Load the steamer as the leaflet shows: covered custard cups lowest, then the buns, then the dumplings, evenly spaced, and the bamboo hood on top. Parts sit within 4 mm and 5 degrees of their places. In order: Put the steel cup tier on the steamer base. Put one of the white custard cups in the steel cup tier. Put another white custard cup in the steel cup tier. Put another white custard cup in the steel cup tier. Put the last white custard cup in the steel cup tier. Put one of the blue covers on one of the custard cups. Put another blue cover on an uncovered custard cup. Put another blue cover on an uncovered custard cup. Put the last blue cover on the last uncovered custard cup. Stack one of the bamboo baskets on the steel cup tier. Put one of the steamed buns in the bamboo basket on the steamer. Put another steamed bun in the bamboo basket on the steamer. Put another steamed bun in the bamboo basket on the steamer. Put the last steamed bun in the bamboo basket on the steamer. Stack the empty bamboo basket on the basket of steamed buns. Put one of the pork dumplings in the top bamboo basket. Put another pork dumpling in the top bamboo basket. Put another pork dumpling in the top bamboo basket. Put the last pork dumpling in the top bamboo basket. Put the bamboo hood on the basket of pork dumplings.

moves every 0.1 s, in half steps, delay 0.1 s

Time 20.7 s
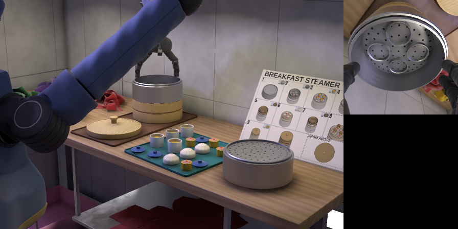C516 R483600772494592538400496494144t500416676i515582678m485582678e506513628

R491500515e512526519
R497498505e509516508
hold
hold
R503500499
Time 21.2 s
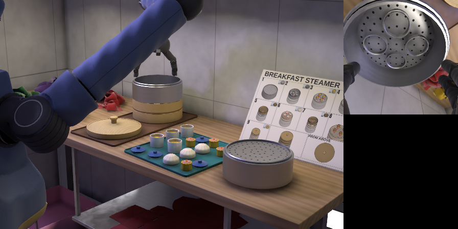C516 R482600775494592539400496492144t500416676i515582678m485582678e507517632

R511508502499500497500
R510524503493500496500
R501538503490500494500e491516539
R497544501492502493500e502526532
R498542499
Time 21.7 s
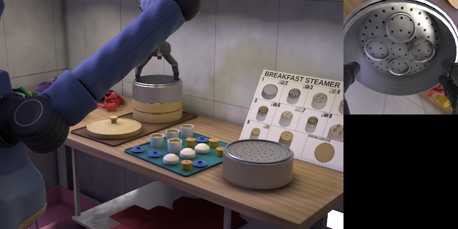C516 R484605776496593535400499492144t500416676i515582678m485582678e506518636

R499528497
R498518496
R497506498
hold
hold
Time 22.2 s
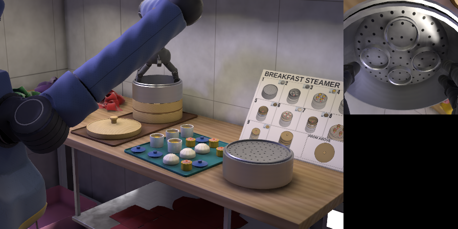C516 R484613776498594534400500493144t500416676i515582678m485582678e507522638

hold
Rt500492500i500508500m500508500
R498498499t500493501
Ri500505500
Rt500496499i500505499m500504499
Rt500495497i500505498
Rt500494497i500506498m500505498
Rt500493497i500506497
Rt500492497i500507497m500506498
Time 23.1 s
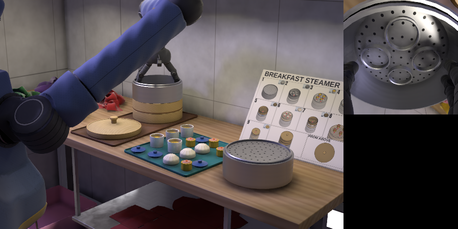C516 R484613776498594534400500493153t500412678i515587680m485588679e507522638

Rt500491497i500508497
Rt500491496i500509497m500507497
R498496499t500490495i500509496
R498494499t500489495i500510496m500508496
R496488500t500488495i500510495m500508496
R497480498t500487495i500511495m500509496
R499468495t500487494
R503456488t500486493i500513494m500510495
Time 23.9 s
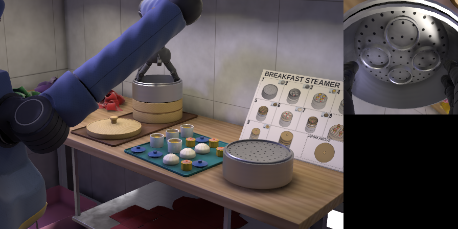C516 R484612776498594534400500493153t500412678i515587680m485587679e507521638

R511448469t500485492m500511495
R526444445t500484492i500513494m500511495e521490450
R536450424i500514494m500512495
R543462412499498502500t500483491i500515493
R545472408t500482491m500513495
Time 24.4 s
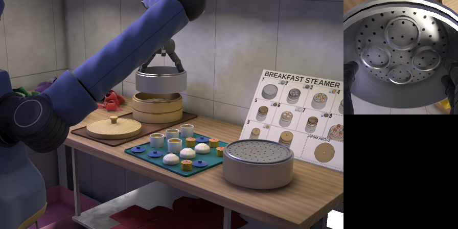C516 R490600765498594535400500494153t500412678i515587679m485588679e510517626

R546482407t500481491i500515493
R546490407498498499500i500516492m500513494e540522414
R547496405t500482492m500514494e541530415
R549500406i500517492
R547504405498498499500i500518492m500515493
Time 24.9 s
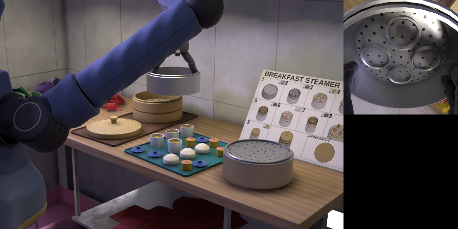C516 R503597740497594535400500491153t500412678i515587679m485588679e521520601

R547506405i500518492m500515493
R547508405t500481491
R546508407497498501500t500480490i500518491m500515492e533552417
R546506407i500518491
R549506406498498499500m500515492
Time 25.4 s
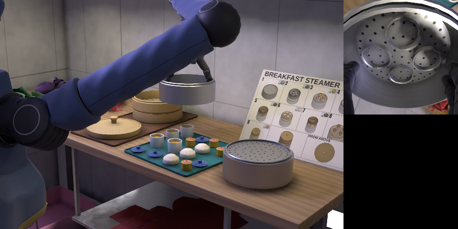C516 R515599717497594535400500490153t500414679i515589679m485589679e530531576

R549506406498498499500t500479490i500519491
R547504405m500515493
R547506405497498501500t500478489e520574428
R543504416i500519490m500516493e513562435
R534504434e500530446
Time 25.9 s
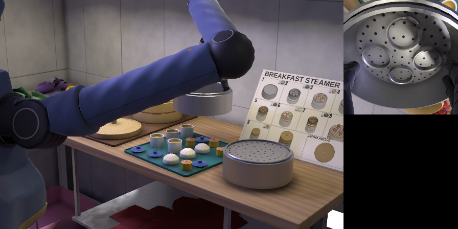C516 R531602689496594535401500487153t500414679i515590679m485590678e535548554

R526500445498500499500t500477489e490506450
R523498446i500519490e488502451
R526498445e488504453
R526502448498498499500t500477489e487502455
R524502449i500520489m500516492e487504455
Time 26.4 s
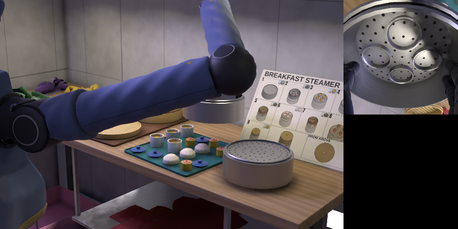C516 R539604673495594535401500487153t500414678i515589679m485590679e533552539

R522500448t500477489e486504457
R523500446i500521489e484504456
R526500445t500476488m500517491e483500455
R526500445e478494454
R526500441498498499500i500522489e470480452
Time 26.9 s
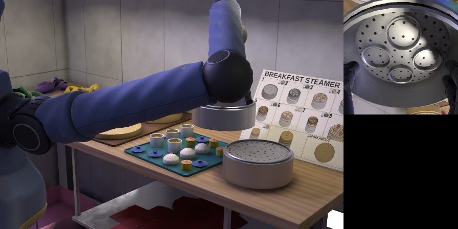C516 R547606658495594534401500486153t500414679i515589678m485590679e529553527

R528502438t500475488e458464445
R531502432m500518491e448448443
R535504421500500500500t500475487e432430438
R541504408t500473485i500522488e418412442
R544504403i500522488e422424451
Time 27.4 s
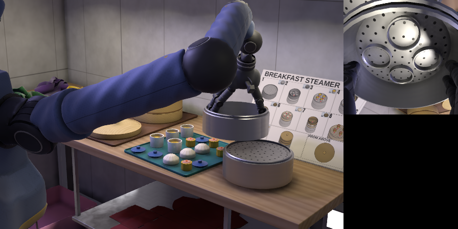C516 R556609641494594534401499484153t500414680i515590678m485590678e516541512

R542504406499500497500t500471484e445460460
R537504419e467488469
R530504434500500500500t500470483i500523488e479496476
R520500454e488498486
R511498469i500524488m500519491
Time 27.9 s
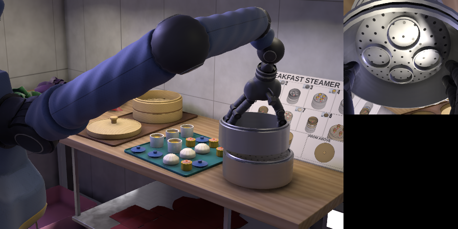C516 R566611619494594534401500484153t500414679i515589678m485590678e502531500

R504496486t500470484
R500494496
Ri500525487m500520490
Ri500526486
Rm500521489
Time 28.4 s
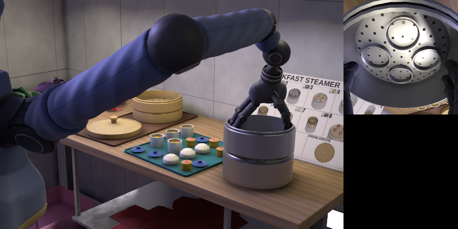C516 R569612614494594534401500484153t500413678i515588679m485589679e500530499

R496500500504498498500i500527485
R496506500508500498500m500522489
R496510500507502500500i500528485
R496510500502504501500i500528484m500522488
R496506500500508500500m500522488
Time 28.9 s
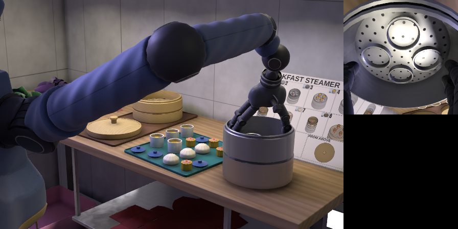C516 R569615614495593538401501484153t500414678i515589679m485589679e500534496

R494504499500512500500
R494502499502512501500t500470484i500529484m500523488
R496502500500508500500t500470483i500529483
R496502500500506500500
Rt500469482i500529483m500524488
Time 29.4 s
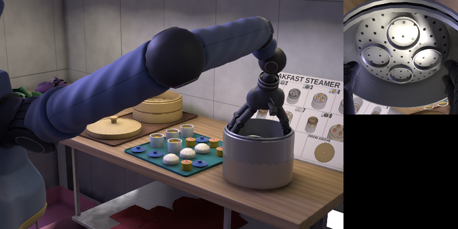C516 R568616614498592538400501493153t500413679i515589679m485589679e500536494

Rt500468482i500530483m500524487
hold
Ri500531483
Rm500525486
Rt500482490i500516491m500513492
Rt500502496i500495497m500494498
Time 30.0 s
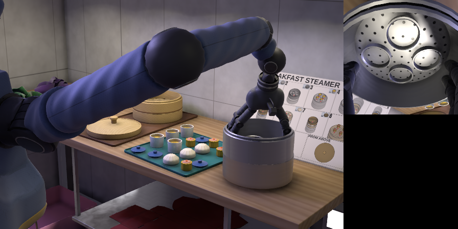C516 R568616614499592538400501494153t500413679i515589679m485589679e500537493

R496500500t500506498i500491499m500490500
R497496501t500510499i500488500m500486501
R498494499t500510500i500487500m500485501
R497482501t500508500i500487500m500487500
R496468502499500502500t500506500i500487500m500488500
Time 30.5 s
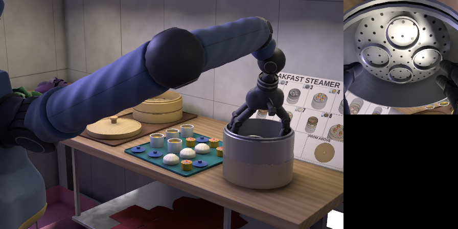C516 R568616614499592538400501494131t500422677i515576678m485575678e500537493

R491448511t500505500i500487500m500488500
R485432521496500502500t500506500i500487500m500487500
R465434542492498502500t500507500i500487500m500488500
R445448560490496501500t500509500i500487500m500488500
R428472569489496498500t500509500i500487500m500488500
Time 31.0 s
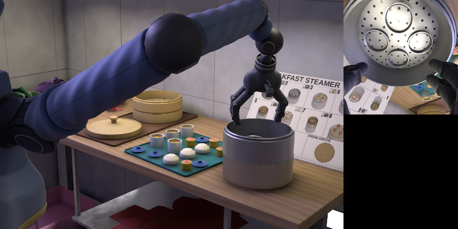C516 R564603619497594535400499494103t500432677i515557678m485557678e500529500

R421494569490496497500t500510500i500488500m500488500
R418514567490494497500t500510500i500495500m500489500
R417526565488494497500t500510500i500495500m500495500
R417536560488494497500t500510500i500496500m500496500
R420542560488494497500t500512500
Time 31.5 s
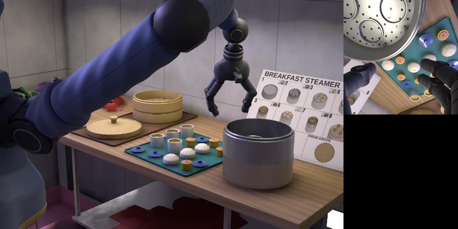C516 R544603637499597524401501489074t500446677i515543678m485541678e504521514

R421546555487492499500t500502500i500498500m500498500
R422550553487492499500t500510499i500491499m500490499
R425552551487494499500t500505500i500499500m500499500e518476583
R426552549488494500500t500508499i500496500m500496500e516476586
R426552549490494501500t500501501i500503501m500504501
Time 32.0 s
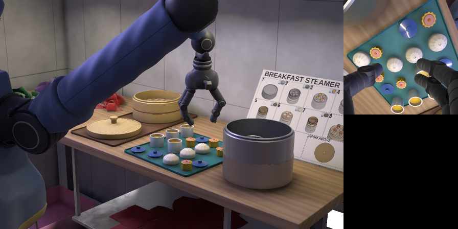C516 R523617653501599510401502483055t500459676i515536677m485535678e509513536

R427552548490496501500m500503500
R436548541493498500500t500499500
R446538535495498501500
R461526523i500501500
R472518516501498503500
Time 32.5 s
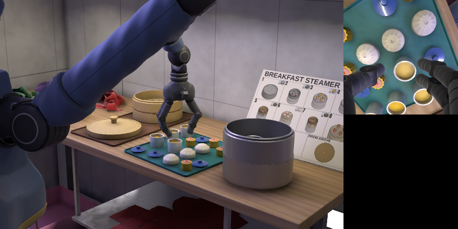C516 R505631665501600500402501480056t500460677i515538678m485539678e511507561

R484508507
R493500503
R497496501500500500500
R498496499
R498498499
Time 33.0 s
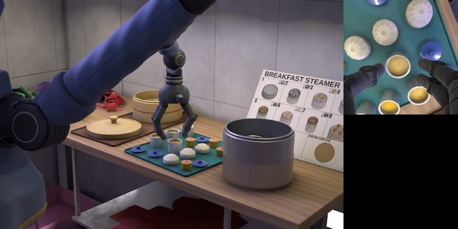C516 R502634667500600500402500479057t500460676i515539678m485539678e512507565

R502502501
R506508506
R506520506
R501532503
R498530499
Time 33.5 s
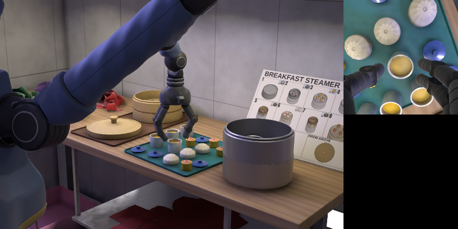C516 R503636668500600500402500479057t500460676i515539678m485539678e513508567

R498520499
R498510499
hold
hold
R497496498
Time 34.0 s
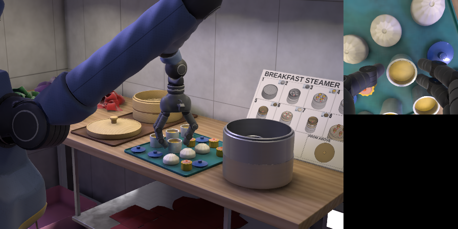C516 R503642668500600500402500479057t500460676i515539678m485539678e515510569

Rt500502500i500497500m500498500
Rt500505500i500495500m500495500
Ri500495500
Rt500504500i500495500m500495500
Rt500504500i500495500m500495500
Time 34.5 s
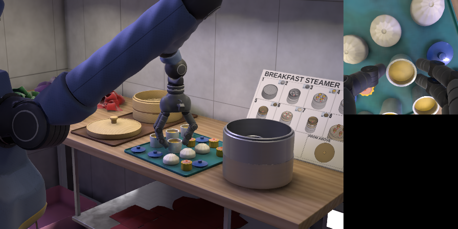C516 R503642668500600500402500479050t500463676i515535678m485536678e515510568

Rt500504500i500495500m500495500
Rt500500501i500499500m500500501
R498486499t500504499i500497499m500497499
R501472498t500509497i500493498m500494498
R510450492t500514496i500490497m500490497
R522432483
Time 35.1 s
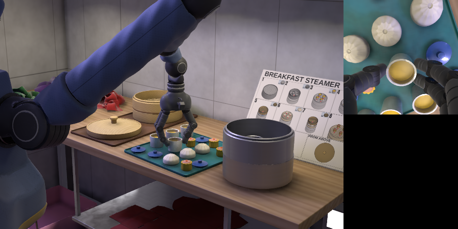C516 R504639668500600500402500479044t500466677i515532678m485532678e514509567

R540420472i500489498m500490498
R554418465
R563420461
R568424457
R572430454
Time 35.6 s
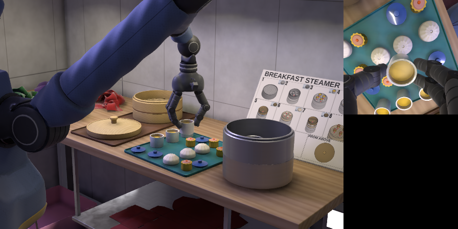C516 R516620661499600501402500479043t500467676i515531678m485532678e508505553

R573432453
R576438450
R579444449
R584454445
R587462445
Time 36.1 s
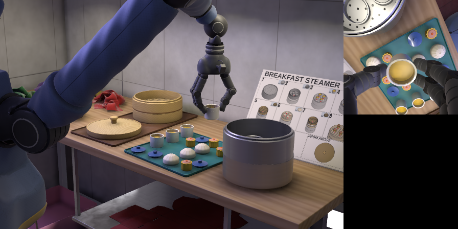C516 R537603647499600501402499479043t500467676i515531678m485532678e501501543

R588474443
R586484442499500497500
R576494447
R563500456
R545502468
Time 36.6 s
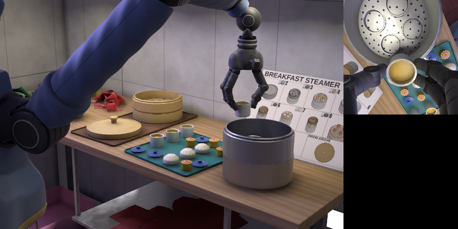C516 R560597633499600501402499479043t500467676i515531678m485532678e499500539

R529502478
R513500487
hold
hold
R497496501
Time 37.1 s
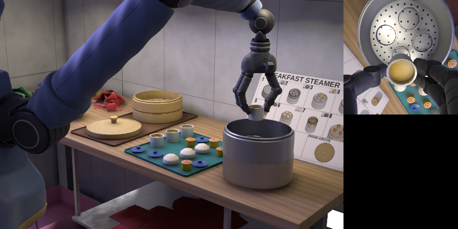C516 R567599627500600500402500479043t500467676i515531678m485532678e499501539

hold
R497500501
R496508502500502500500
R496522502500504500500
R497534501500504500500
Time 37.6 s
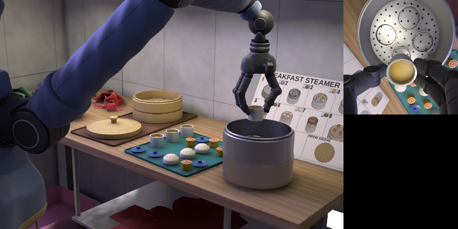C516 R567600628500600500402500479043t500467676i515531678m485532678e500501539

R498544499
R497550498e525528494
R496548500e524528495
R496538500e521526496
R498528499e518522497
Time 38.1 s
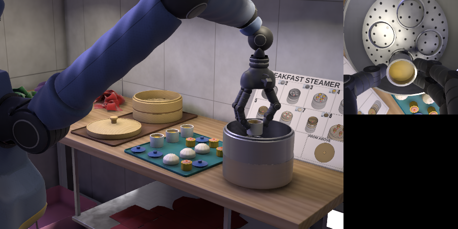C516 R567613628500600500402500481043t500467676i515531678m485532678e505507538

R498518499
R497508498
hold
hold
hold
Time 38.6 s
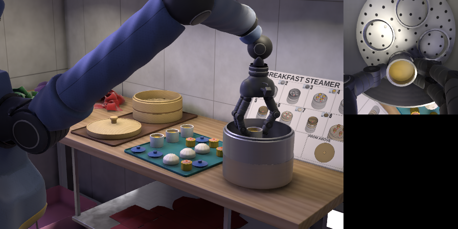C516 R567618628500600500402500481043t500467676i515531678m485532678e507510537

Rt500508498i500494498m500494498
Rt500501500i500499500m500499500
R498494499t500499500i500501500m500501500
R497492501t500497500i500502500m500502500
R496482500500498500500t500497500i500504500m500504500
R495466501500496500500t500497500
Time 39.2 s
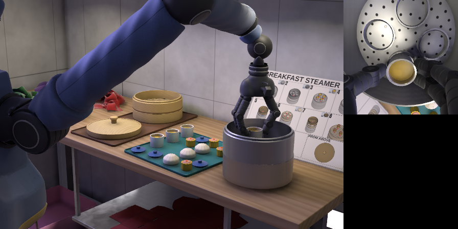C516 R567617628500600500402500481047t500464676i515533679m485534678e507510537

R484446507502490501500i500504500
R472432516501486503500t500499500
R450432529499480502500
R429446544499474502500
R417470553502468501500
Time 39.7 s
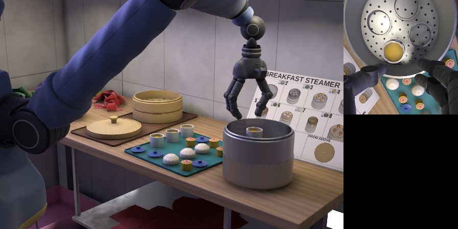C516 R559603633499600500405499468053t500462676i515537679m485536678e501502540

R412496554502466501500
R412516554502466501500
R413526555502464501500
R417532553502462501500
R420536552502462501500
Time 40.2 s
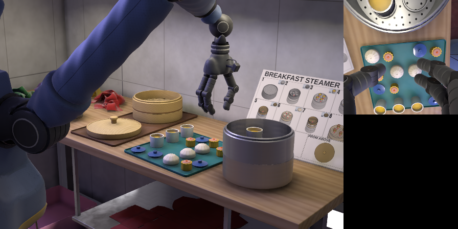C516 R539604647500600500419500442053t500462676i515537679m485536678e498498545

R420540552502464501500e534522529
R421542551502464501500e547536530
R421544551502462501500e539528537
R418544551501462503500
R417544553502464501500
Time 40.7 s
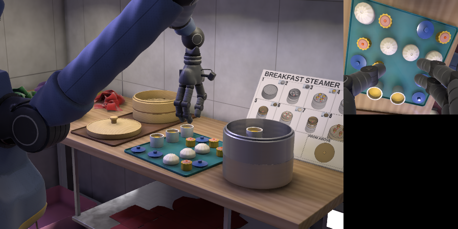C516 R516616663501600499447500415053t500462676i515537679m485536678e505501555

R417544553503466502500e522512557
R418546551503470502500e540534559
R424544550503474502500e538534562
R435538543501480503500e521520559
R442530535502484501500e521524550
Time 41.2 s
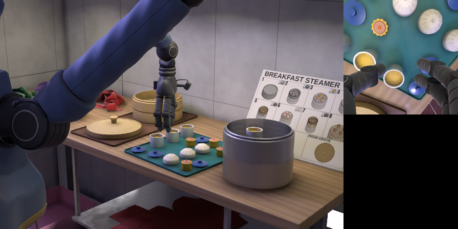C516 R495629677501600499473499404053t500462676i515537679m485536678e509503573

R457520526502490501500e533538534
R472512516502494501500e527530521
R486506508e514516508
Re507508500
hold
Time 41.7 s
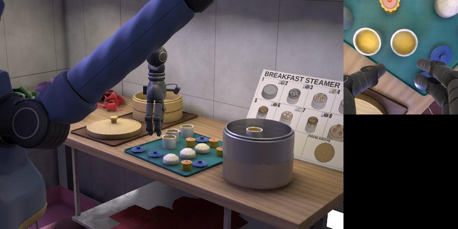C516 R487634683501600500480500402053t500462676i515537679m485536678e513507583

hold
R509498496502504501500t500497500i500503499m500504500
R522498494500508500500
R535500488500518500500t500497500i500502500m500503500
R540500487500526500500i500501500
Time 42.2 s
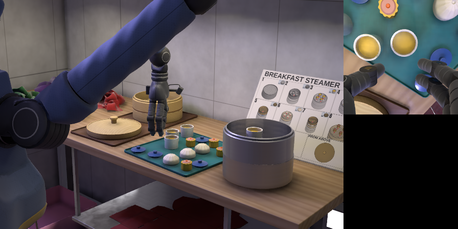C516 R490634682500600500475500403058t500460676i515540678m485539678e514508582

R538500488500532500500
R528502491498536499500
R519502495499538497500
R512506496499536497500
R508518495501526498500
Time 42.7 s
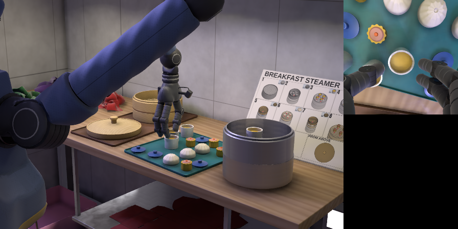C516 R499635680500600500445500416059t500459676i515540678m485540678e517512577

R504528498500514500500
R499528497500506500500
R498520499
R497508498
R497500498
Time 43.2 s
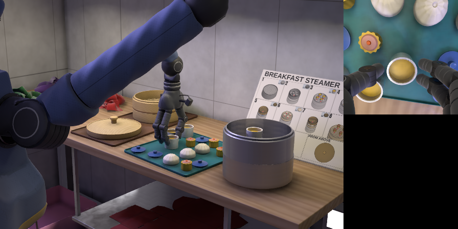C516 R500642679500600500437500422059t500459676i515540678m485540678e520516578

hold
hold
R501498498t500505500i500495500m500495500
R502498497
Rt500505500i500495500m500495500
Rt500505500i500495500m500495500
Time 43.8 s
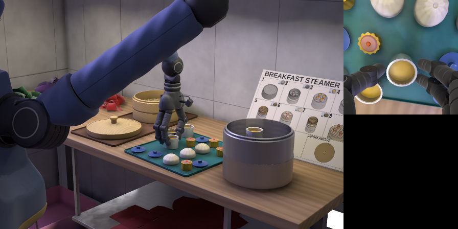C516 R500642679500600500437500422053t500462677i515537678m485537678e520516578

Rt500505500i500495500m500495500
R498494499t500505500i500495500m500495500
R499482497t500499500i500495500m500501500
R502468497t500503499i500498499m500498499
R513446489500498500500t500508498i500495499m500494499
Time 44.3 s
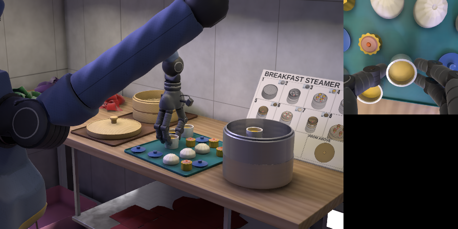C516 R501641679500600500437500422045t500465677i515532678m485533678e520516577

R528430480500494500500t500514496i500493498m500490498
R547424468500492500500t500514496i500491498m500490498e491492445
R561426460498488499500t500514496m500489497e487490443
R571430456498484499500t500513497i500490498e465464449
R576432455498482499500e457456456
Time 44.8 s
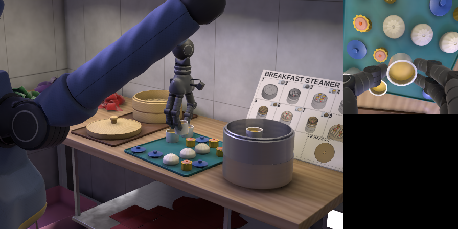C516 R511624672499600501442500418042t500467676i515531678m485533678e517512564

R576434455499482497500e466470459
R580440452499482497500
R582444449498480499500
R581448446498478499500e462466482
R580450443499478497500e449452488
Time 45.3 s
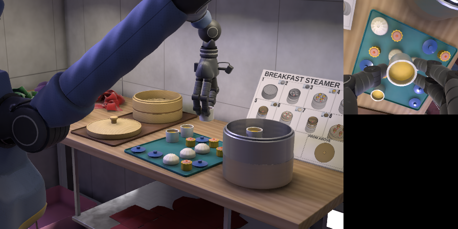C516 R533608659499600501458500409042t500467676i515531678m485532678e508505552

R580452440499478497500e457462491
R580462436499478497500
R581472430499480497500
R579480426498480499500
R577486425498480499500
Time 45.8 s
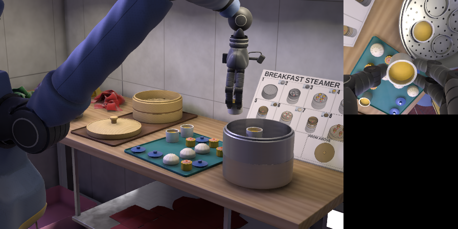C516 R555598642499600501477501403042t500467676i515531678m485532678e498497546

R574494423499484497500
R569500423499486497500
R561504429498488496500
R550504444498490496500
R534502459498494499500
